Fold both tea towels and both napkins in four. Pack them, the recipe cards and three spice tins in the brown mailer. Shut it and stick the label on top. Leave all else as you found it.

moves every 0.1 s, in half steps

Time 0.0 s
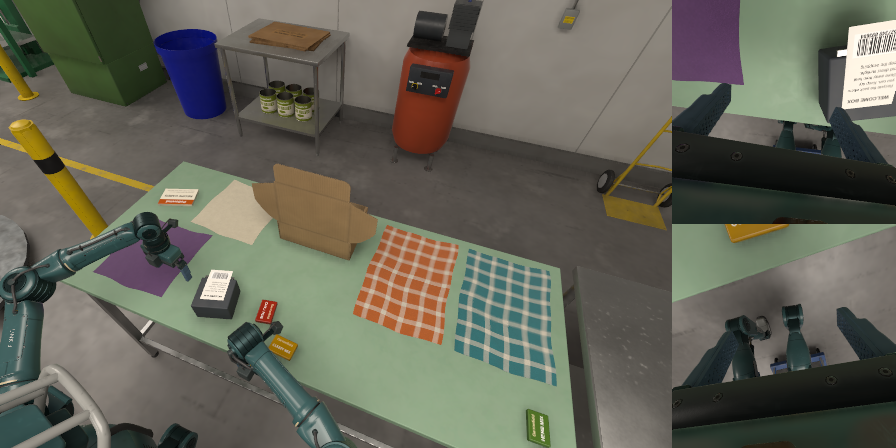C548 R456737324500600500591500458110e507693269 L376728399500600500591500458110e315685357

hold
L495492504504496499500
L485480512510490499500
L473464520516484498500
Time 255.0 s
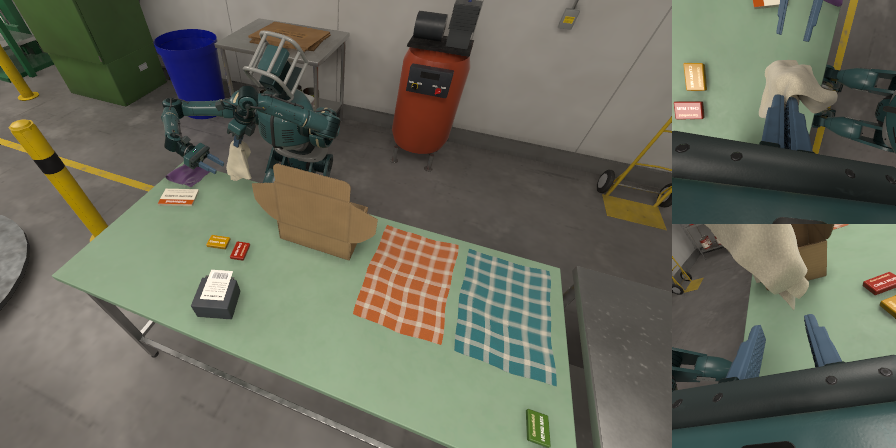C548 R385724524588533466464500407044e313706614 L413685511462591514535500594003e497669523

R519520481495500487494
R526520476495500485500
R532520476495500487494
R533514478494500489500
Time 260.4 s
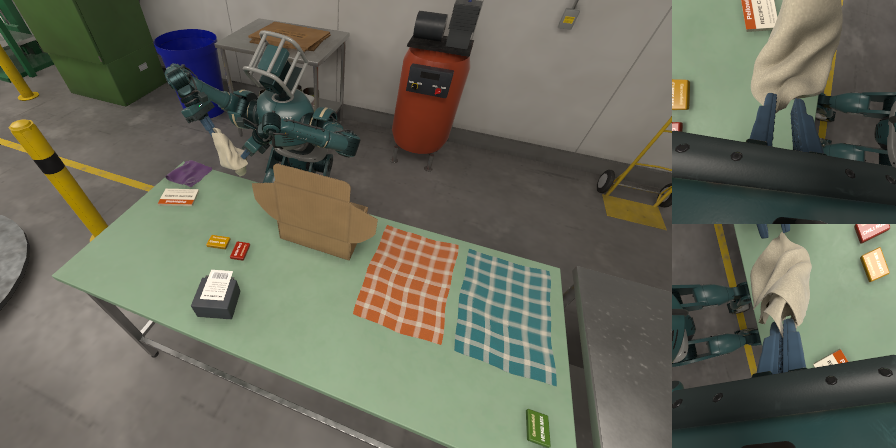C548 R389685526539591485464500407002e339660599 L418697512440577523536500593023e517685518

hold
hold
hold
hold
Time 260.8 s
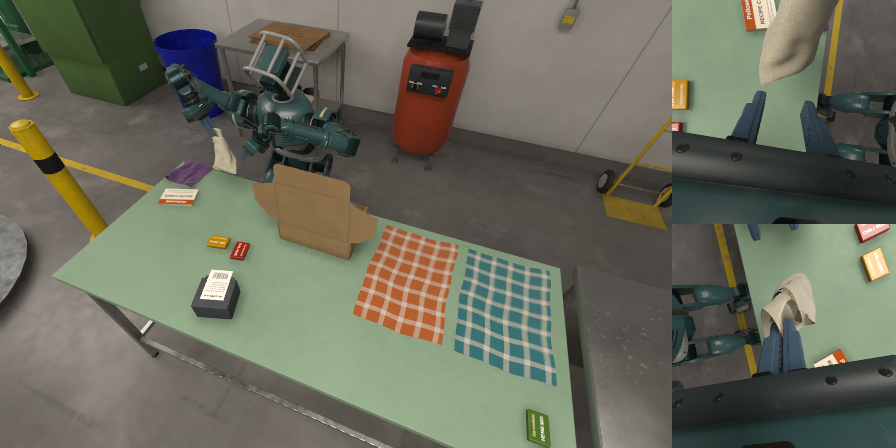C548 R389685526540591485464500407002e339660599 L418697512440577523536500593040e517685518

hold
hold
R502484499 L509508497500500500504e512498504
R504466499 L521514495
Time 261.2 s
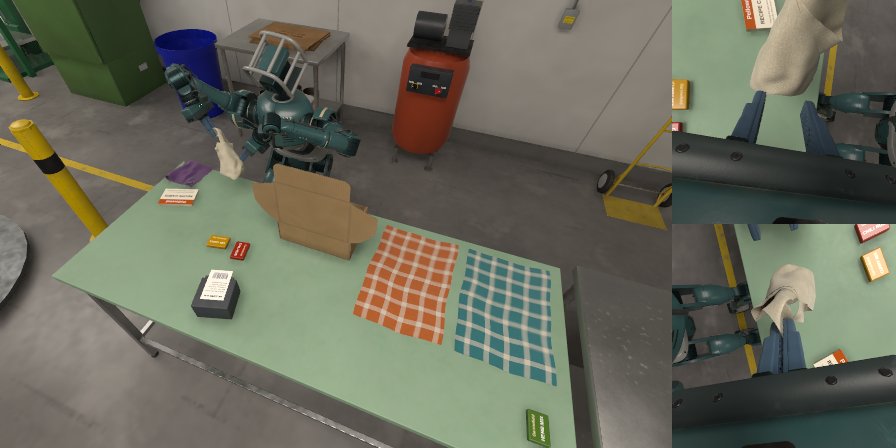C548 R389684526540591485464500407002e339660599 L418697512440577523536500593040e517685518

R508446497 L535522490
R509438497 L538528489
R511440496501500502500 L535532490501500504500
R513448495501498504500 L526532495503500509500
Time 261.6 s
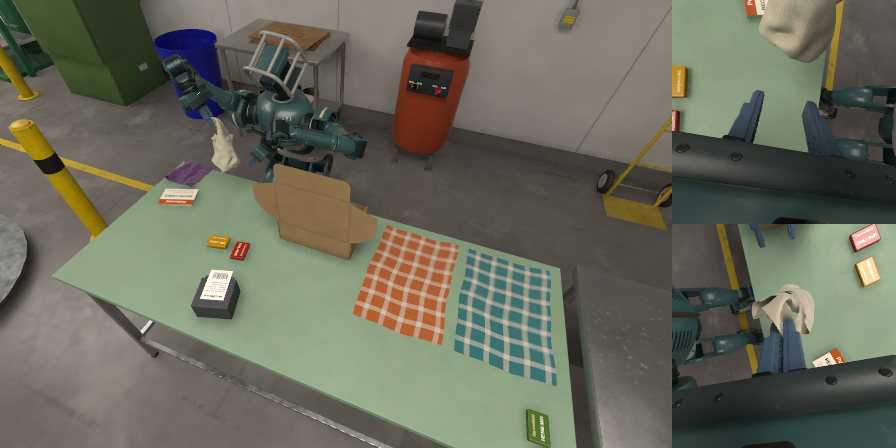C548 R390672525539591485464501407002e345656596 L425703510439576523536500593044e525689519

R514454493503500509500 L518534498507500519500
R516458492505500513500 L515534499511500526500
R520462491506500517500 L511536500513500531500
R524466489506500517500 L509538501513500531500
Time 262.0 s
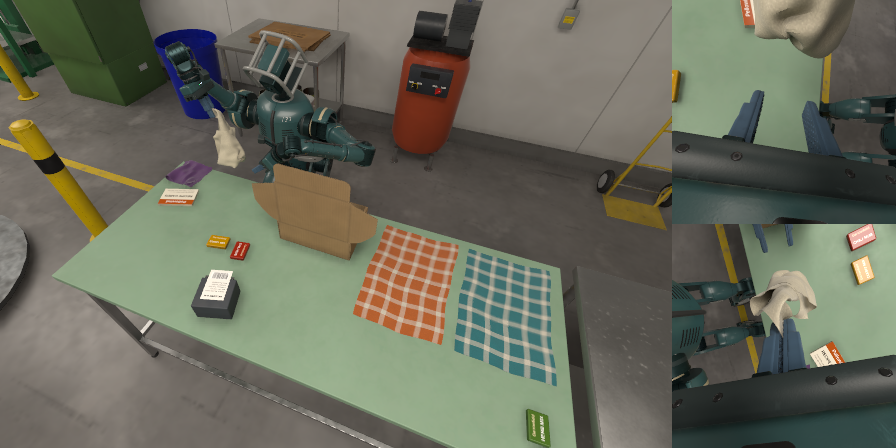C548 R394663523532594489464501407002e358652591 L429710509428563528535500594044e534700521

R526470489505500515500e585484470 L506540504513500531500e543552519
R528478488505500515500e599480480 L505538502513500531500e536546519
R525492491507500513500e593478493 L503528501508500523500
R517498494e580480504 L502518499505500515500
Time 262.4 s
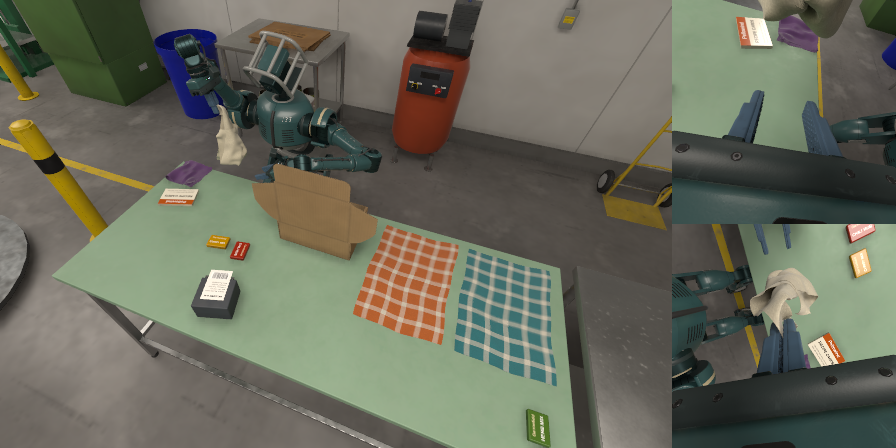C548 R399659521521597493465501406002e376648586 L430718510416545532535500594044e541709525

R506492498499502503500e563484510 L499512503503500509500
R499488498496502501500e539490508
R500494500e516496503 L500502500
hold
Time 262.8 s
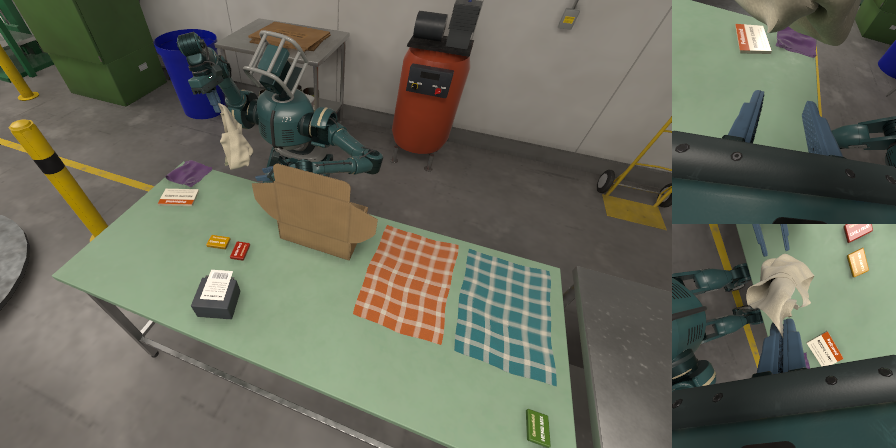C548 R401657521520598492464500407002e385646588 L430719510414541532535500594044e543711526

hold
hold
hold
hold
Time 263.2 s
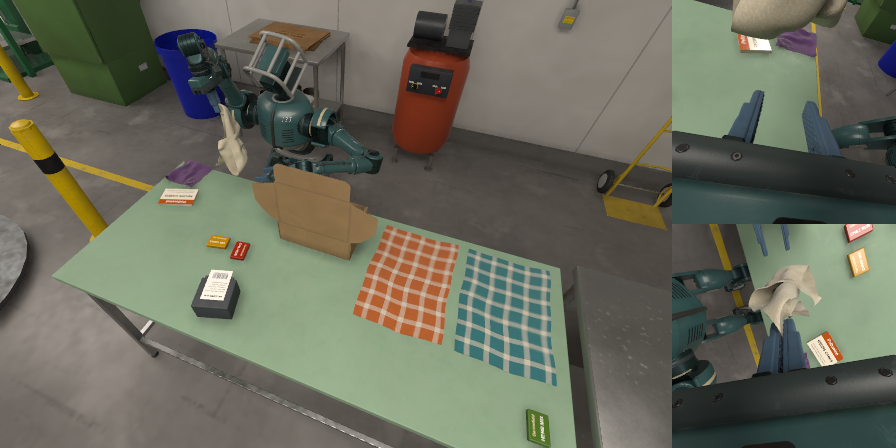C548 R400657521520598492464500407002e385646588 L430719510415541532535500594044e542711525

hold
hold
hold
hold
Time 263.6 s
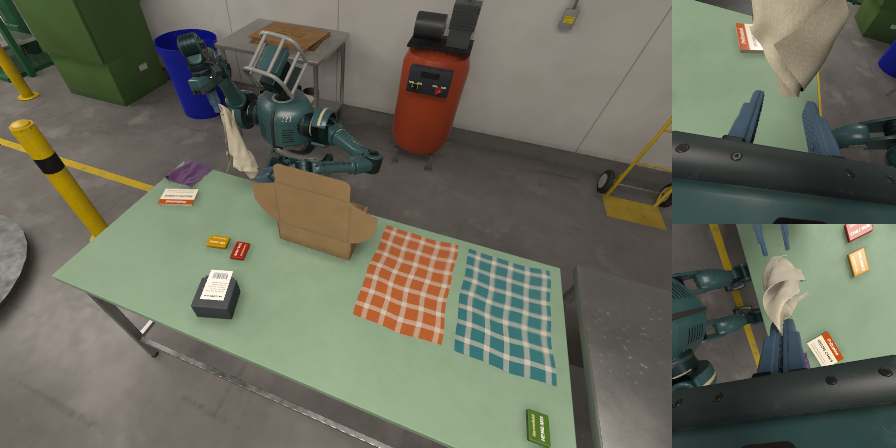C548 R400657521520598492464500407002e385646588 L430719510415541532535500594044e542711525

hold
hold
hold
hold
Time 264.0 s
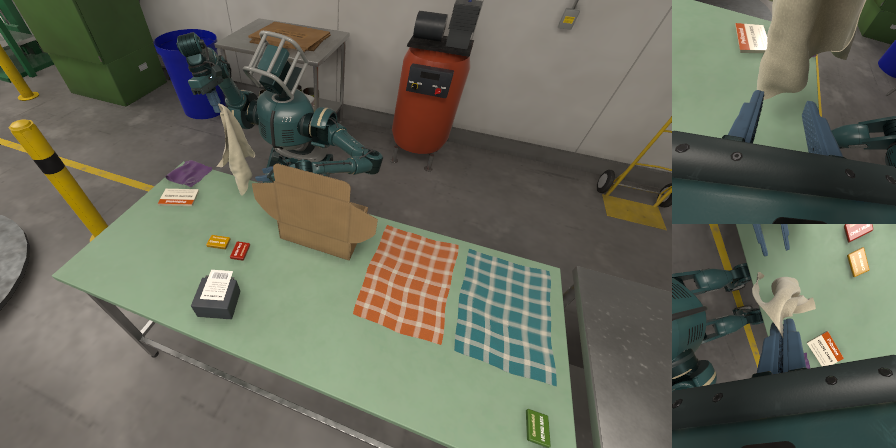C548 R400657521520598492464500407002e385646588 L430719510415541532535500594044e542711525

hold
hold
hold
hold
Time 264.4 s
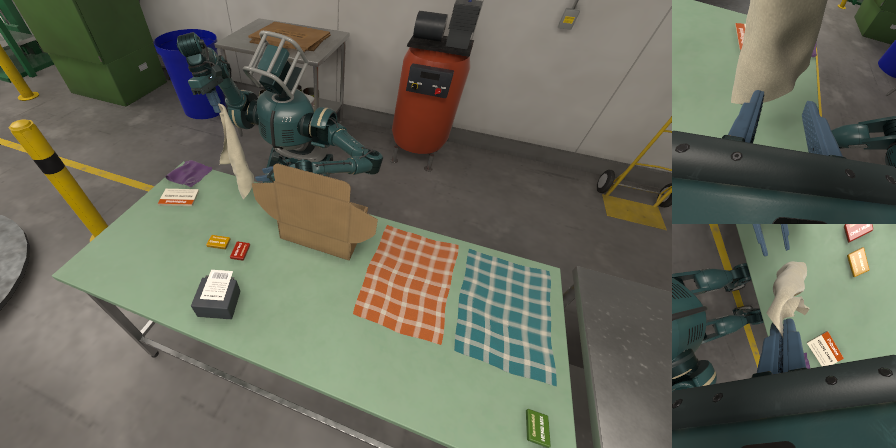C548 R400657521520598492464500407002e385646588 L430719510415541532535500594044e542711525

hold
hold
hold
hold
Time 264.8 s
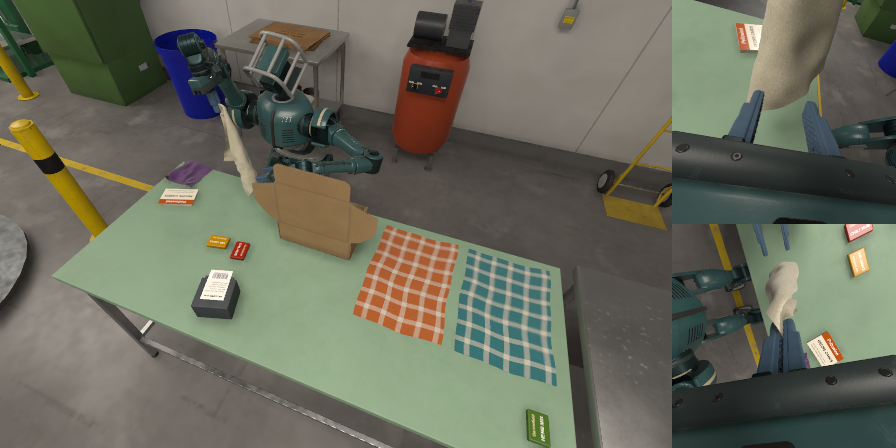C548 R400657521520598492464500407002e385646588 L430719510415541532535500594044e542711525

hold
hold
hold
hold
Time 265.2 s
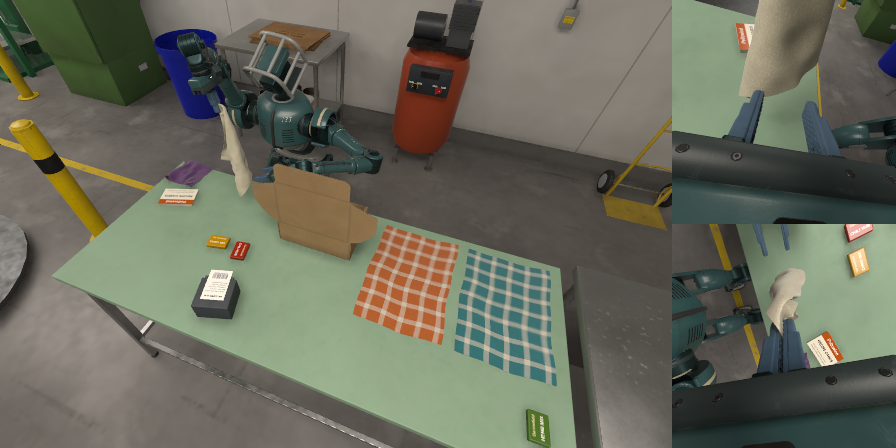C548 R400657521520598492464500407002e385646588 L430719510415541532535500594044e542711525

hold
hold
hold
hold
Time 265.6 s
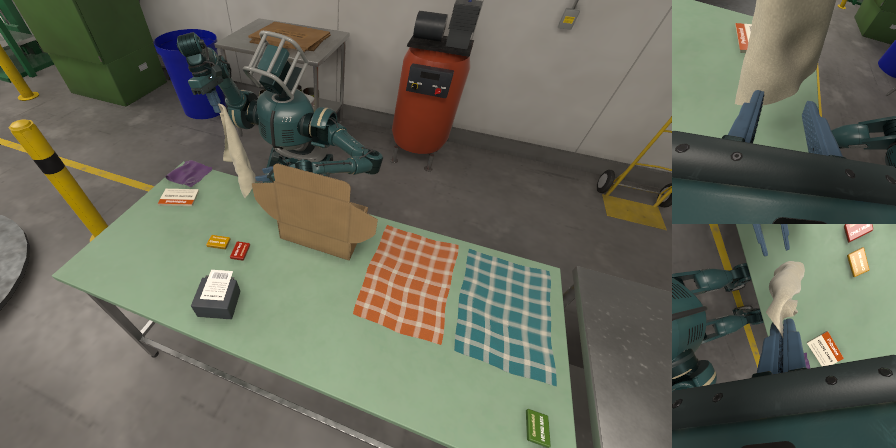C548 R400657521520598492464500407002e385646588 L430719510415541532535500594044e542711525

hold
hold
hold
hold
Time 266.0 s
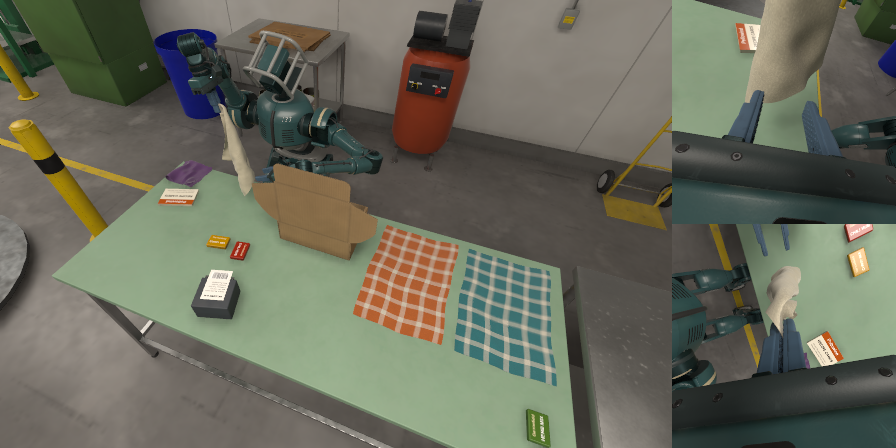C548 R400657521520598492464500407002e385646588 L430719510415541532535500594044e542711525

hold
hold
hold
hold
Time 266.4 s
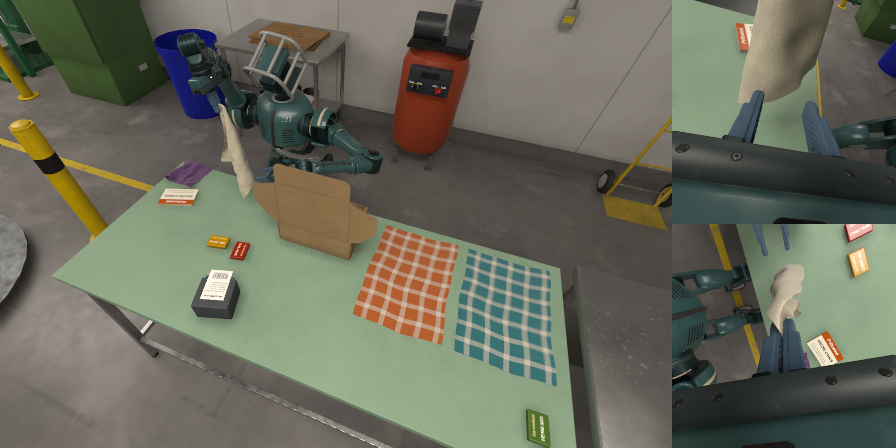C548 R400657521520598492464500407002e385646588 L430719510415541532535500594044e542711525

hold
hold
hold
hold
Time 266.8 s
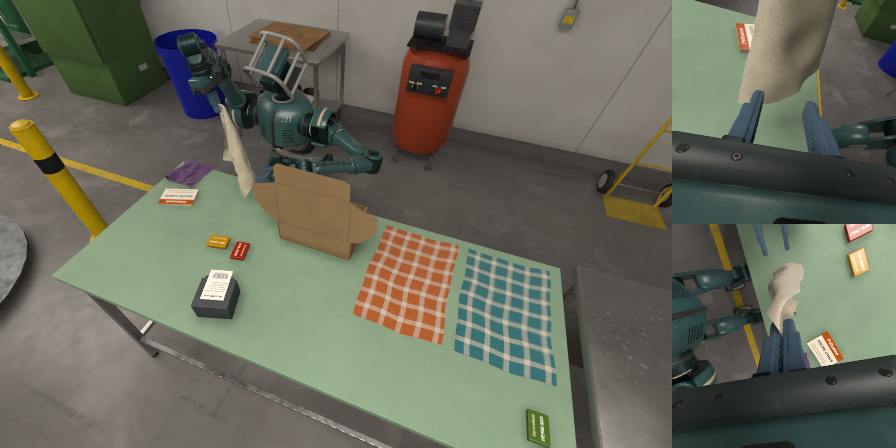C548 R400657521520598492464500407002e385646588 L430719510415541532535500594044e542711525

hold
hold
hold
hold
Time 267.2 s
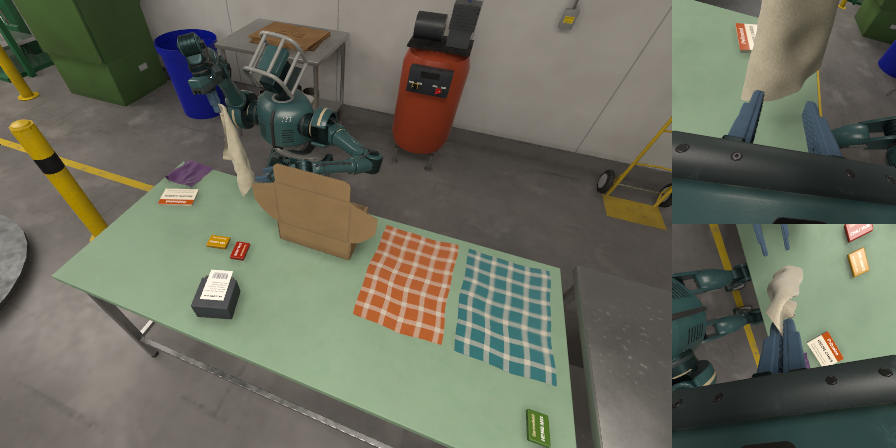C548 R400657521520598492464500407002e385646588 L430719510415541532535500594044e542711525

hold
hold
hold
hold
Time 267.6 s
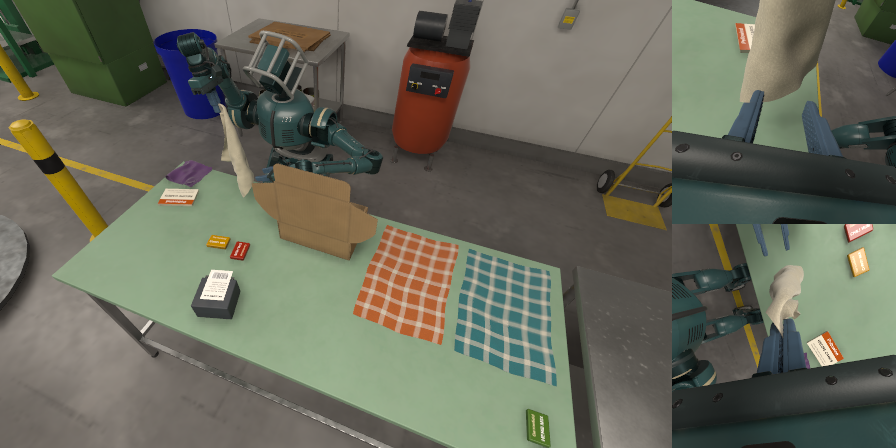C548 R400657521520598492464500407002e385646588 L430719510415541532535500594044e542711525

hold
hold
hold
hold
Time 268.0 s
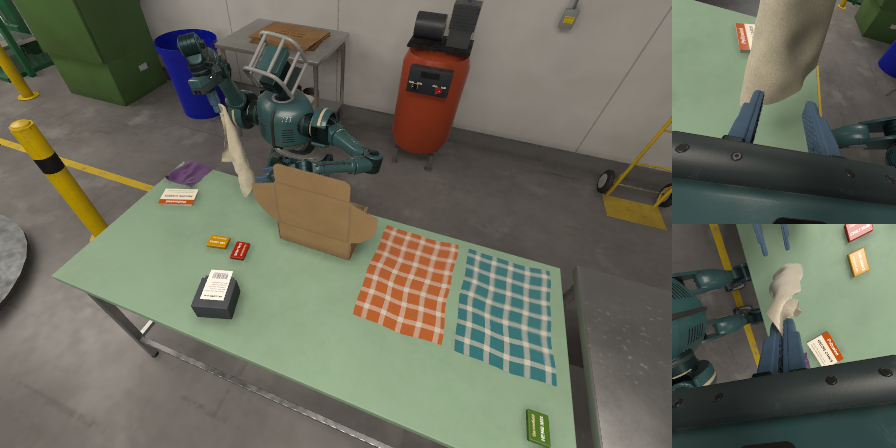C548 R400657521520598492464500407002e385646588 L430719510415541532535500594044e542711525

hold
hold
hold
hold
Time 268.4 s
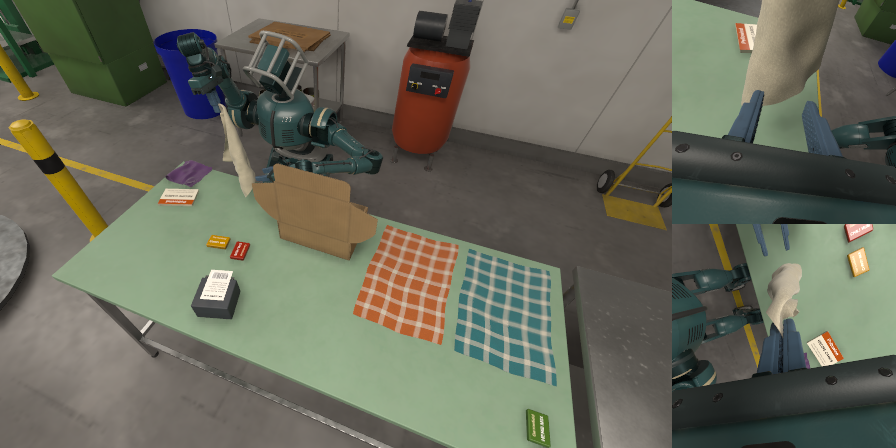C548 R400657521520598492464500407002e385646588 L430719510415541532535500594044e542711525

hold
hold
hold
hold
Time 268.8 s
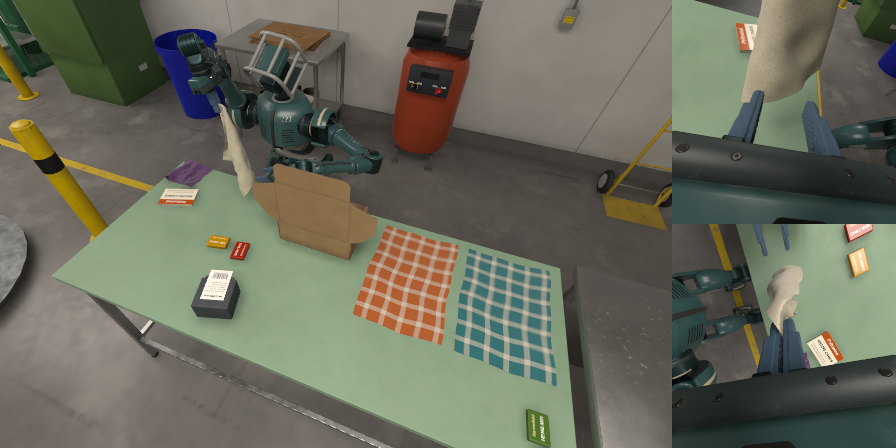C548 R400657521520598492464500407002e385646588 L430719510415541532535500594044e542711525

hold
hold
hold
hold
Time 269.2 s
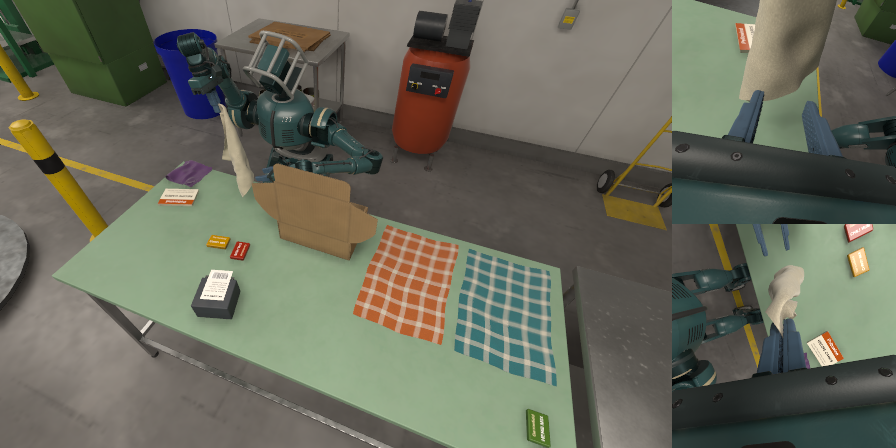C548 R400657521520598492464500407002e385646588 L430719510415541532535500594044e542711525

hold
hold
hold
hold
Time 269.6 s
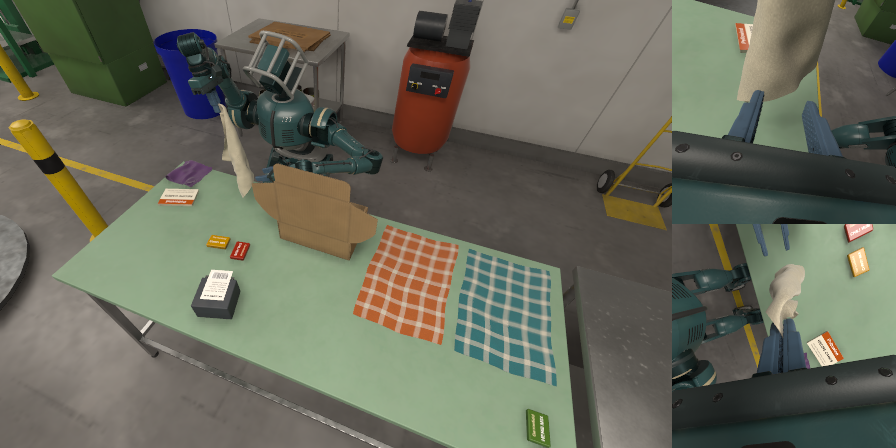C548 R400657521520598492464500407002e385646588 L430719510415541532535500594044e542711525

hold
hold
hold
hold
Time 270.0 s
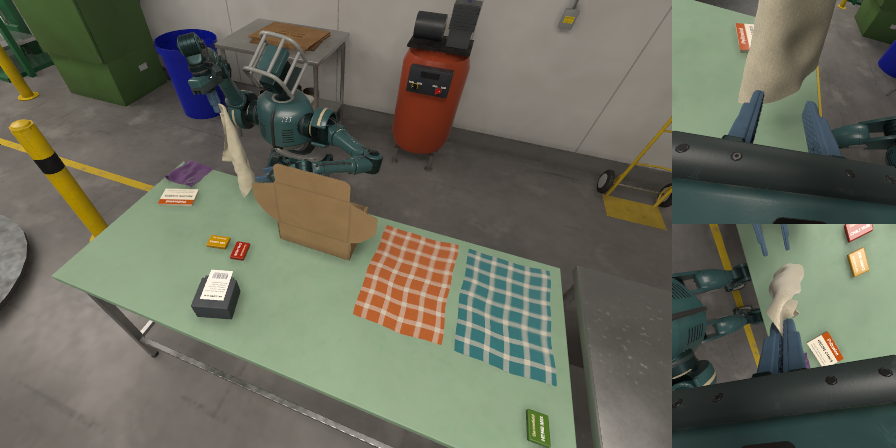C548 R400657521520598492464500407002e385646588 L430719510415541532535500594044e542711525

hold
hold
hold
hold
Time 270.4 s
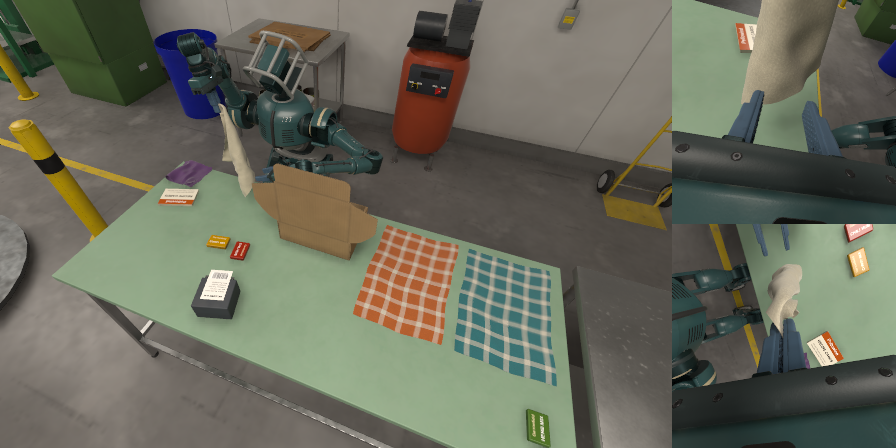C548 R400657521520598492464500407002e385646588 L430719510415541532535500594044e542711525

hold
hold
hold
hold
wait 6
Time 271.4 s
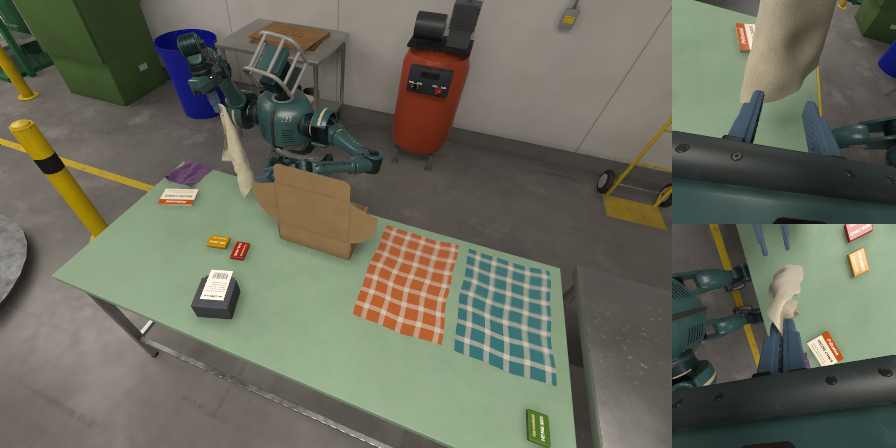C548 R400657521520598492464500407002e385646588 L430719510415541532535500594044e542711525

hold
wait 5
R500500500498492501500
R500500500496484501500
R500500500494474502500
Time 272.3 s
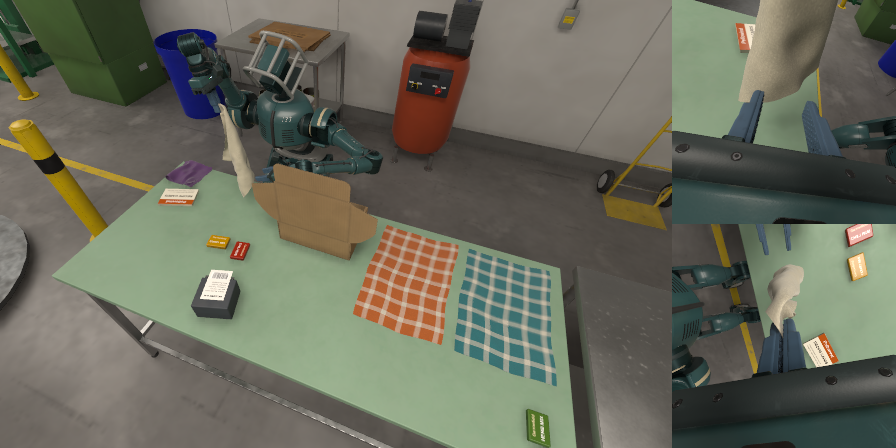C548 R400657521520598492471498404002e385646588 L430719510415541532535500594044e542711525

R500500500494468502500
R501500502492464503500
R501500502492464503500
R499500503493464505500
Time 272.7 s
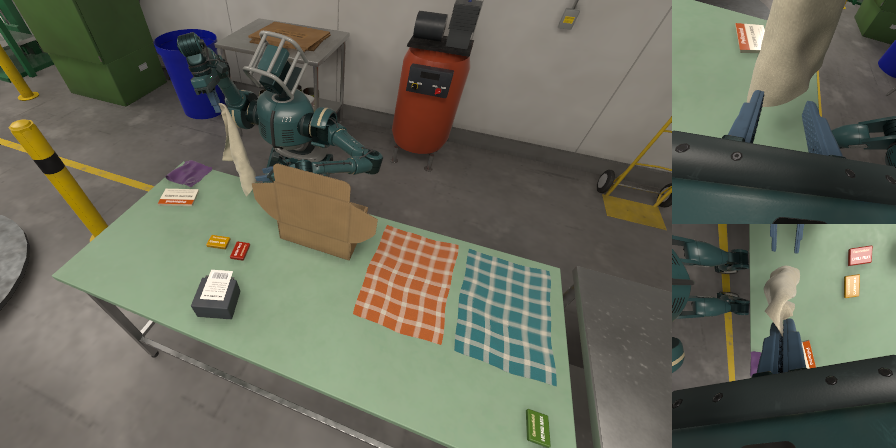C548 R400657522520598493496493400002e384646588 L430719510415541532535500594044e542711525

R498500501493464505500
R500500500492464503500
R501500502492466503500
R501500502492466503500e485502499
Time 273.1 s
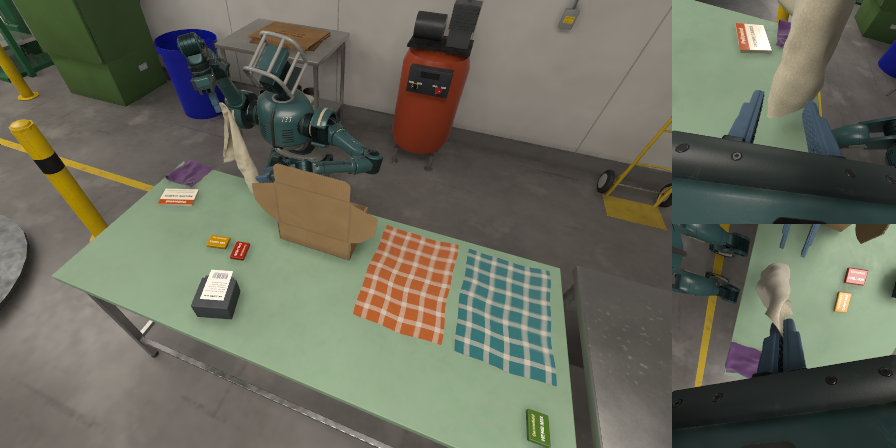C548 R400657522519598492522488403002e383646588 L430719510415541532535500594044e542711525

R501500502492464503500
R498502501492464503500
R501500502492464503500
R501500502492466503500
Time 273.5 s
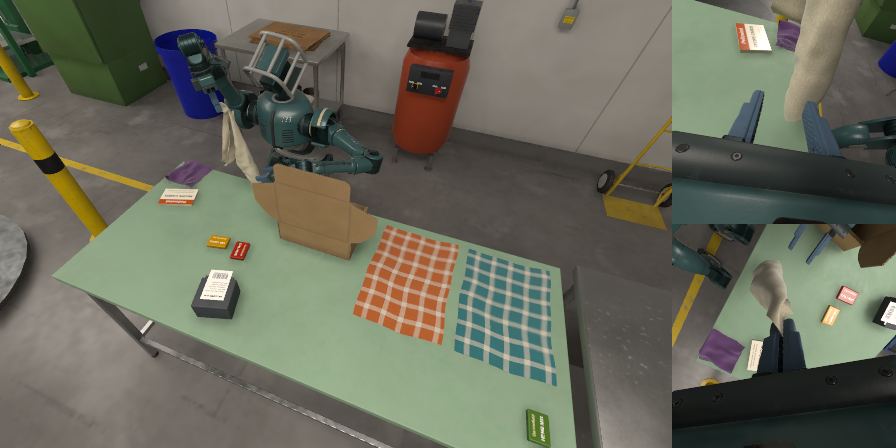C548 R400657522520598492546484413002e380646588 L430719510415541532535500594044e542711525

R501500502493466505500
R500500500493464505500e490504495
R500500500492464503500
R498502501494464502500
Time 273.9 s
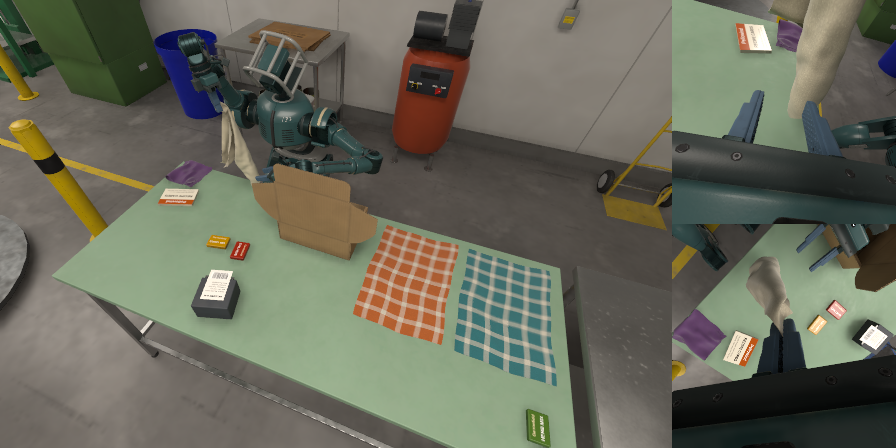C548 R400657522520598492567481428002e379647587 L430719510415541532535500594044e542711525

R499502503492466503500
R501500502492466503500
R501498502492464503500
R501500502492464503500
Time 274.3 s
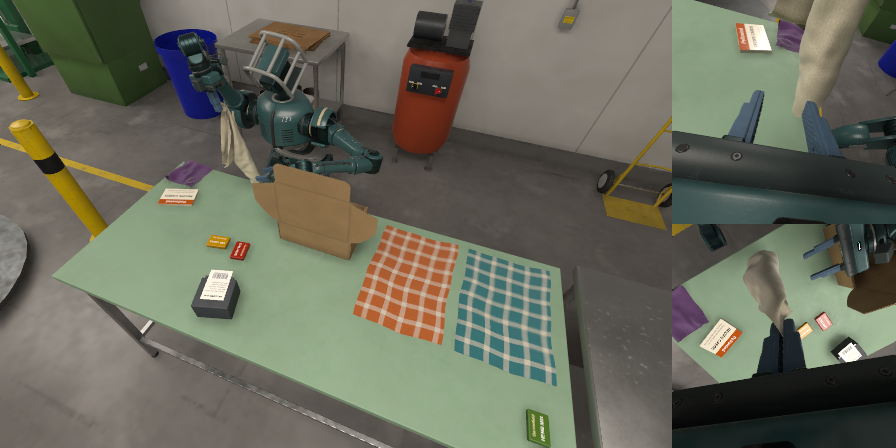C548 R400658522520598493583479448002e377647587 L430719510415541532535500594044e542711525

R501502502492464503500
R499500503492466503500
R500500500494468502500
R500500500496478501500
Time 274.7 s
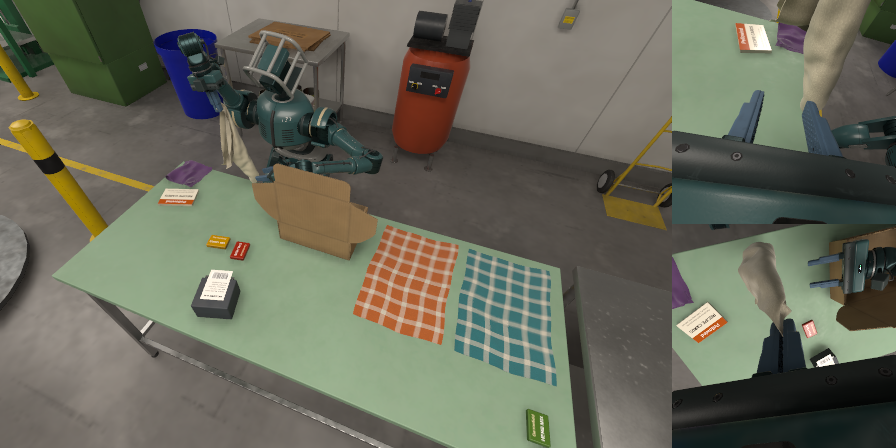C548 R400658523520598493593479470002e376647587 L430719510415541532535500594044e542711525

hold
hold
hold
hold
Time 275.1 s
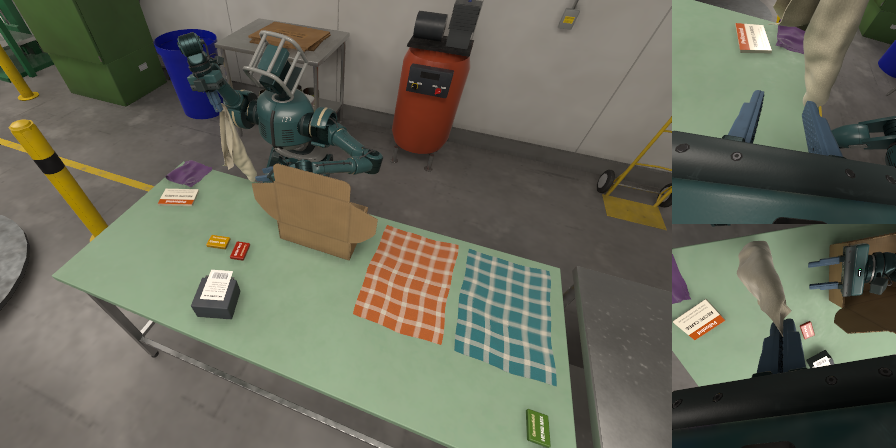C548 R400658523520598493594479472002e376647587 L430719510415541532535500594044e542711525

R500502500497486503500
R501502502495472504500
R501500502492464503500
R500500500492464503500
